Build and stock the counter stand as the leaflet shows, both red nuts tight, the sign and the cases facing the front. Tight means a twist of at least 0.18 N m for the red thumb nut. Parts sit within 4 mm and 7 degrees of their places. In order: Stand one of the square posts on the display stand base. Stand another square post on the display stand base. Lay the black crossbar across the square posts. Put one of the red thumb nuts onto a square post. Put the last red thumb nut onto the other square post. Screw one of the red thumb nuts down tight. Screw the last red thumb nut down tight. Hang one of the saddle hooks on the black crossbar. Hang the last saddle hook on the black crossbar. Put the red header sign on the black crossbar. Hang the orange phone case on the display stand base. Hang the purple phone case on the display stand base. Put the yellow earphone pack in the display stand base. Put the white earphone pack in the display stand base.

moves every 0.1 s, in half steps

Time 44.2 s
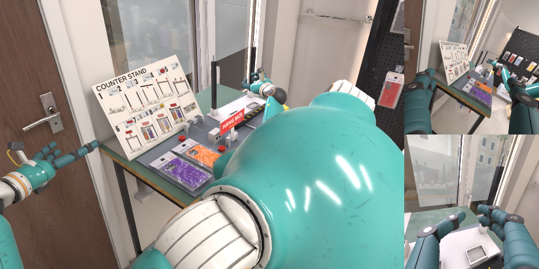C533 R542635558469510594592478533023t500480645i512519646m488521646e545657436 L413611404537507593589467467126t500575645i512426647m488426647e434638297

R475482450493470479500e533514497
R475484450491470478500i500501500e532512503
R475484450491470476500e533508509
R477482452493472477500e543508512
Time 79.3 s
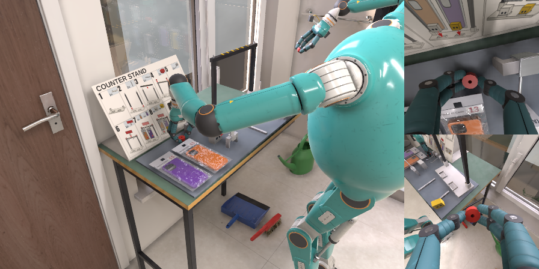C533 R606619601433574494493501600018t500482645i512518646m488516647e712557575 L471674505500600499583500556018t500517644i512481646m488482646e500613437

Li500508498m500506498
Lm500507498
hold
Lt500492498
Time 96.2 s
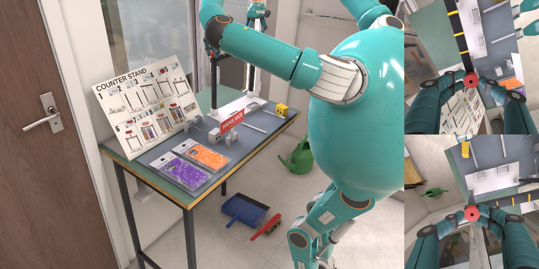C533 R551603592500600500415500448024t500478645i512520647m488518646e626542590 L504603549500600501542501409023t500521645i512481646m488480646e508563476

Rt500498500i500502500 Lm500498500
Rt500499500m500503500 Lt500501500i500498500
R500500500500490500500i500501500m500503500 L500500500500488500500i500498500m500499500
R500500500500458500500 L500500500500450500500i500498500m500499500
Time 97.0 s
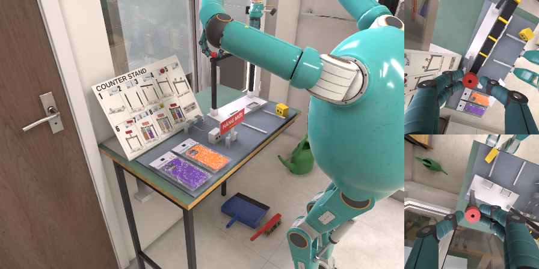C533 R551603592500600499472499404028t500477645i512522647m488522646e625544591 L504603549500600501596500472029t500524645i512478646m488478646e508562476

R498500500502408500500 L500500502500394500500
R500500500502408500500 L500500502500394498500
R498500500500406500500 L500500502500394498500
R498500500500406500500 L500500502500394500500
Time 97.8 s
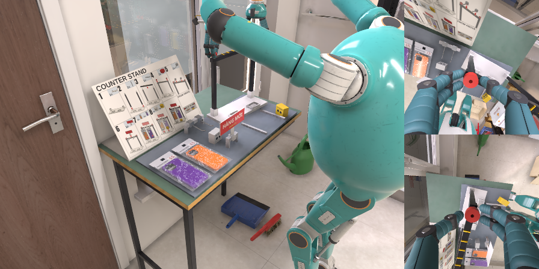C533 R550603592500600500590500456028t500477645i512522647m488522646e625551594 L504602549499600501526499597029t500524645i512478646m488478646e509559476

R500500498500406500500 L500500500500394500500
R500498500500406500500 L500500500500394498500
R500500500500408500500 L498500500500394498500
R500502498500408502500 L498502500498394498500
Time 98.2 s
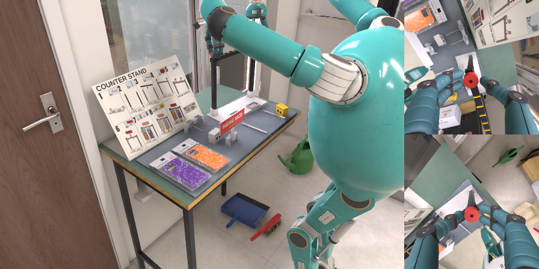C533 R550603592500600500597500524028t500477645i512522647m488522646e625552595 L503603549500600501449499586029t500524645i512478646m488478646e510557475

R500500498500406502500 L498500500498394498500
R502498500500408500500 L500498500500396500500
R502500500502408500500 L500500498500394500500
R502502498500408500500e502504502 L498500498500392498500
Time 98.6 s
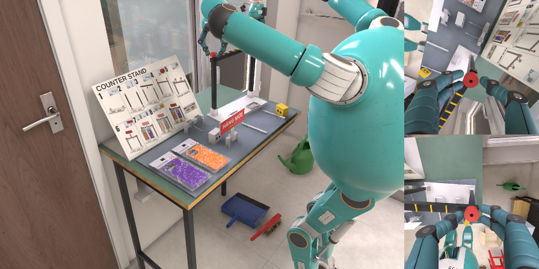C533 R550603591499600500559500581028t500477645i512522647m488522646e625555596 L503602549500600500403500524029t500524645i512478646m488478646e510556475

R502500498500408500500t500505500i500495500m500496500 L498500498500394498500t500496500i500505500m500505500
R502498500500406500500 L500500498500394500500
R502500500500414500500i500495500m500496500 L500500498498404500500t500496500
R500500500500450500500t500499500i500499500m500496500 L500500498500442500500t500496500i500505500m500505500
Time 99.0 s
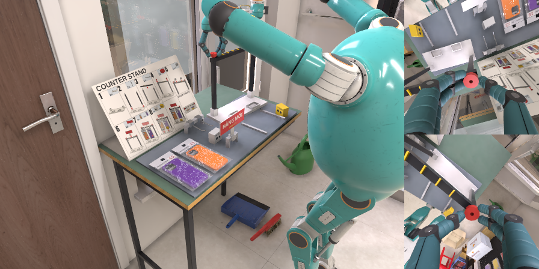C533 R551603591500600500499500600022t500480646i512519647m488518646e625557597 L503602549500600500411500454022t500520645i512482647m488481647e511554475

R500502500500484500500t500499500m500496500 L500500500500480500500t500499500i500501500m500501500
R500502500500498500500t500501499i500498499m500499500 Lt500495499i500503499m500504499
R500500500500508500500t500507498i500495498m500498499 L500500500500510500500t500491496i500506497m500507497
R500500500500542500500t500511496i500492497m500496498 L500500500500548500500t500488496i500508497m500509497
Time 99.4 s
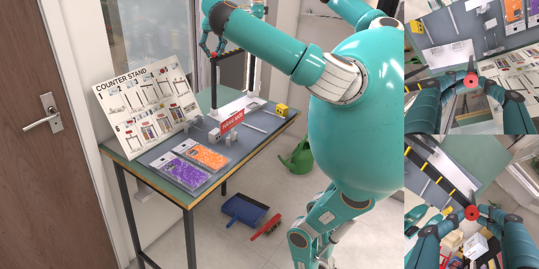C533 R551603591500600500499500600020t500480645i512519647m488516646e625557597 L503602549500600500412500453019t500519645i512483646m488482647e511553475

R498500500500576500500t500513496i500490497m500493498 L500500502500588500500t500489496
R498500500500592500500i500489497m500494498 L500500502500604500500t500489496i500509497m500509497
R498500500500594500500t500507498i500492498m500497499e501484494 L500500502500606500500e502504502
R498498502500592500500 L500500502500606502500
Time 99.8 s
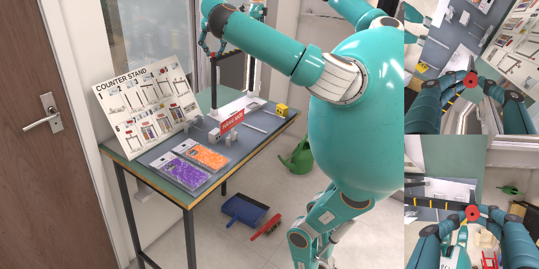C533 R550603591500600500558500582018t500482645i512519647m488515646e625555596 L503603549500600500403500523018t500518645i512484646m488483646e510555475

R500500502500592500500 L502500502502606502500
R500500502500594500500 L502500500500606500500
R500500502500594500500 L500500500500606500500
R500500502500592500500t500509497m500497499 L500500502500606502500
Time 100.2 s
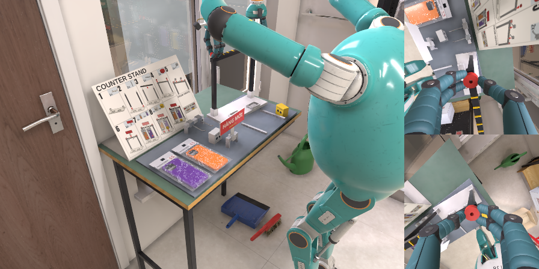C533 R550603592499600500599501517018t500481645i512518647m488515646e625553595 L504603550500600500457500590018t500518645i512484646m488483646e510557476

R502500502500594500500t500508497e503484494 L502500500502606502500
R501500504500594500500t500509497m500496499 L502500498500606502500
R502500502500592500500t500510496i500491497m500495498 L500500498500606502500
R502500502498592500500t500512496i500490497 L500500500500606500500
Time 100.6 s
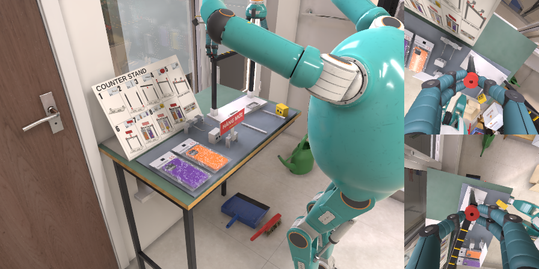C533 R550603592499600500587501450018t500481645i512518647m488515646e625550594 L504603550499600500534500594018t500519645i512484646m488483646e509559476

R503500505498594500500 L500500498500606500500
R503500505500594500500 L500500498500606502500
R504500503500594498500t500511496m500494498e503484492 L500500498500606502500
R504500503500594498500 L500500498500606500500
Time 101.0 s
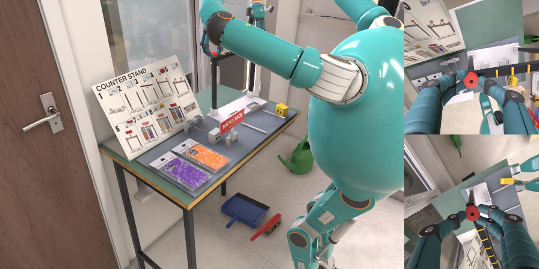C533 R550603592500600500533500406018t500482645i512519647m488515646e625548593 L504603549499600501591500541018t500519645i512484646m488484646e509561476

R504500503500594500500 L499500496500606500500
R504500501500592500500 L499500496500606500500
R504500501500592500500 L498500498500606502500
R502500500500594500500 L498500498500608502500
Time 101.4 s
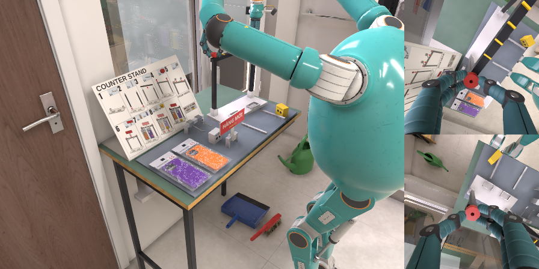C533 R551603592499600500465500406017t500482645i512519647m488515646e626545592 L504603549499600501593501464018t500519645i512484646m488484646e508562476

R502500500500594500500t500507497i500492497m500496498e501482490 L498498498500606500500t500492497i500505498m500505498
R502500500498592498500t500502499i500498499m500499499 L498498498500606500500t500498499i500502499m500502499
R502500500498584500500t500499500i500501500m500501500 L498500498500596500500t500501500i500499500m500499500
R502500500500552500500t500498500i500502500m500502500 L500500500500558500500t500503500i500498500m500498500
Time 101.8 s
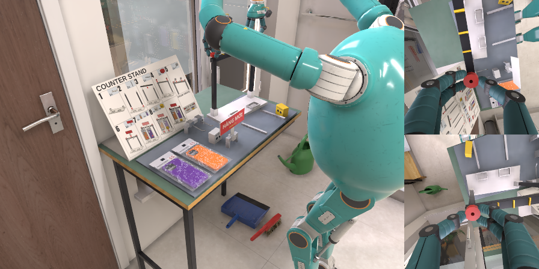C533 R551603592500600499416499445020t500481645i512520647m488517646e626542590 L504603549500600501546500411020t500520645i512483646m488482646e508564476

Rt500496500i500503500m500503500 L500500500500520500500t500503500i500497500m500497500
R500500498t500496500i500503500m500503500 Lt500503500
Ri500503500m500503500 Lm500498500
Lt500501500i500498500m500498500
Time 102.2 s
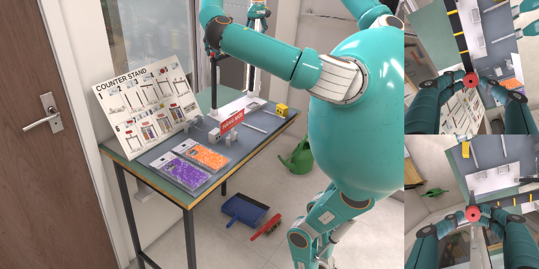C533 R551603592500600500415500448027t500477645i512524647m488520646e626542590 L504603549500600501543500410026t500523645i512480646m488480646e508564476

Ri500500499m500502500 Li500498500
Li500498500
R500500500500472500500t500499500 L500498500500468500500i500498500m500499500
R498500502500434500500m500501501 L502498500500426500500
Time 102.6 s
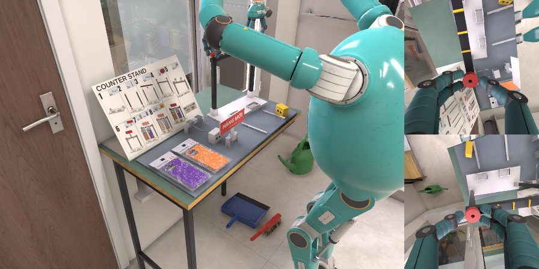C533 R551603592500600500423500436028t500477645i512523646m488521646e626542590 L504603549500600501558500418028t500523645i512478646m488478646e508564476

R500500502500414500500 L502500502500402500500
R500500502500408500500 L502500502500394500500e502488500
R498500502500408500500 L502500502500394498500
R498500502502406500500i500499500e499508504 L500500502500394498500
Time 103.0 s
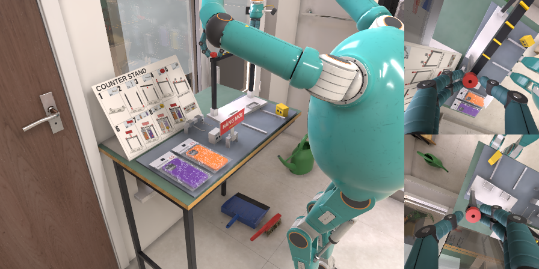C533 R551603592500600500482500402029t500476645i512523646m488522647e626546592 L504603549500600501598500482028t500523645i512478646m488478646e508562476

R498498500502406502500 L500500502500394500500
R500500500500406500500 L500500500500392500500
R500500500500408500500 L500498502500392500500
R498500498500408500500 L498500502500394500500
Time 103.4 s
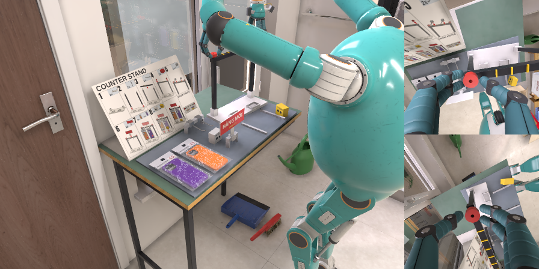C533 R550603592500600500549500413029t500476645i512522646m488522647e625548593 L504603549499600500581500559028t500523645i512478646m488478646e509561476

R498500500500408500500 L500500502500394498500
R498502500500408500500 L500500500500394498500
R500500498500406500500e500506502 L498500500500394500500
R500500498502406500500 L498500500500394500500
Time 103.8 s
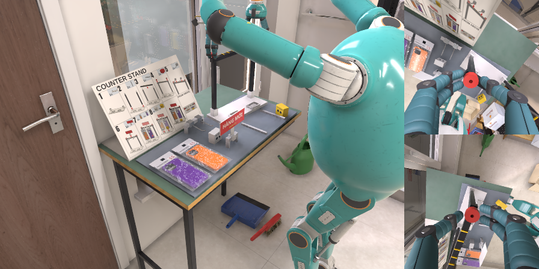C533 R550603592500600500590500457029t500476645i512522646m488522647e625551594 L504603549500600500524500597028t500523645i512478646m488478646e509559476

R500500498502408500500 L498498500500394500500
R500502498500408500500 L498502500500394498500
R500500500500408500500 L498500502500396498500
R500500500500408500500 L498500500500394498500e504484499
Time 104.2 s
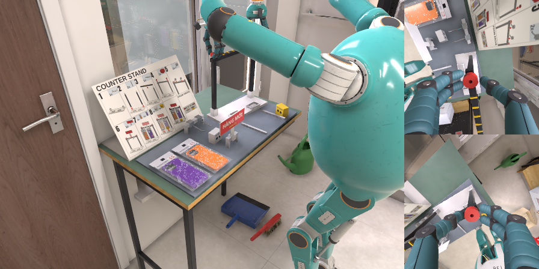C533 R550603592500600500594500534029t500476645i512522646m488522647e625553595 L503603550500600501440499580028t500523645i512478646m488478646e510558476

R500500498500408500500 L500500498500394500500
R500498498500406500500 L500500498500394500500
R502500498500406500500e501508504 L500500498498394498500
R502502500500408500500t500501500i500499500m500498500 L498500498498394498500t500499500i500501500m500501500
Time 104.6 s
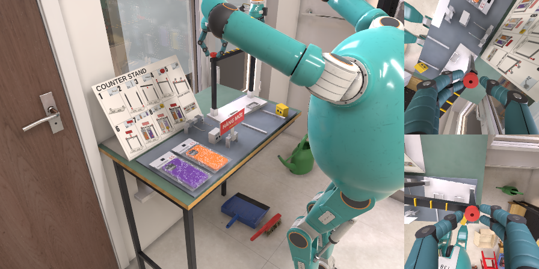C533 R550603591500600500550500586029t500476645i512522646m488522647e625555596 L503603549500600500401500513028t500523645i512478646m488478646e511555475

R502500500500408500500t500505500i500496500m500494500 L500500498500394500500t500496500i500504500m500505500
R500498500500408500500 L500498498500394500500
R500500498500434500500t500505500i500496500m500494500 L500500498500426498500t500496500i500504500
R500502500500472500500t500502500i500496500m500495500 L500500500500468498500t500495500i500504500m500499500
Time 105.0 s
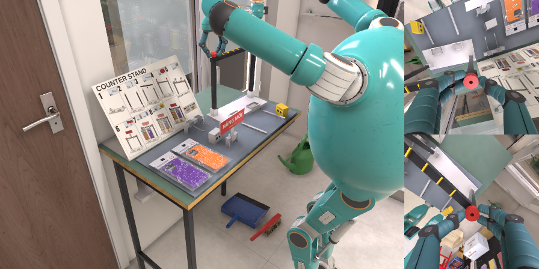C533 R551603591500600500497500600021t500480646i512519647m488517647e624558597 L503603549500600501412501452022t500520645i512482646m488481647e511553475

Rt500503499i500498499m500498499 Lt500501500i500504500m500499500
Rt500507497i500495498m500495497 Li500504500
R500500500500528500500t500512495i500492497m500492496e503490496 L500502500500532502500t500497499i500501500m500505499
R500500500500566500500 L500502502500576502500t500491497i500504498m500507498
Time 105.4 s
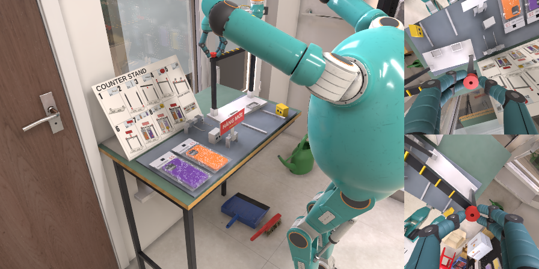C533 R551603591500600500512500599018t500482645i512518646m488516646e624557597 L503603549500600500406500466020t500520645i512484647m488481647e511553475

R500500500500588500500 L500500502500600500500t500492498i500503499
R498500500500592500500 L500500502500606500500i500504498
R498498502500592500500 L500500502502606502500t500493498i500504498m500506498
R498500502500594500500 L502500502502606502500t500492497i500506498m500507498
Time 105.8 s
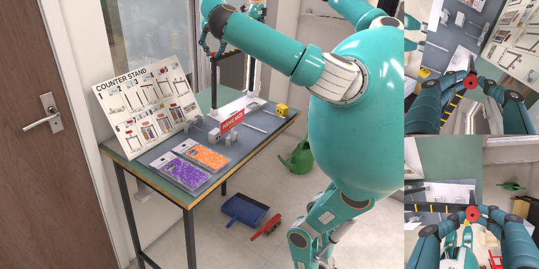C533 R550603592500600500572500569018t500482645i512518646m488516646e625555596 L503603549500600501410499543018t500518645i512484646m488481646e510556475

R500500500500594500500e503482494 L502500500500606502500
R500498500500592500500 L502500502500606500500t500491497
R500498502500594500500 L502500502500608500500m500508498
R500500502500594500500 L502500500500606502500t500490496i500506498m500509497
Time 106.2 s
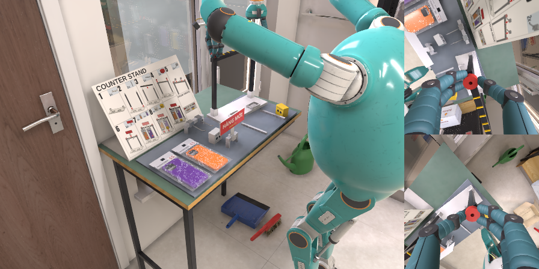C533 R550603592500600500599500515018t500482645i512518646m488516646e625552595 L504603550500600501459499591018t500518645i512484646m488481646e510558476

R500500502500594500500 L502500500500606502500t500489496i500507498
R500498502500592500500 L502500500500606502500
R502500502500592500500 L502500500500606500500
R502500500500592500500 L502500498500606500500
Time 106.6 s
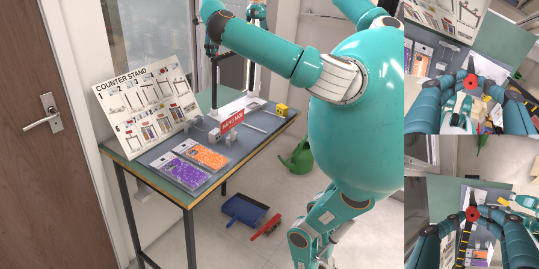C533 R550603592500600500585500448018t500482645i512518646m488516646e625551594 L504603550500600500536500593018t500518645i512485646m488481646e509560476

R502498500500594500500e503484492 L502500498500606500500e499500496
R502500500500594500500 L500500498502606502500
R502500500500594500500 L500500498502606502500t500493497i500504498m500506498
R502500502500592500500 L499500496500606500500t500492497
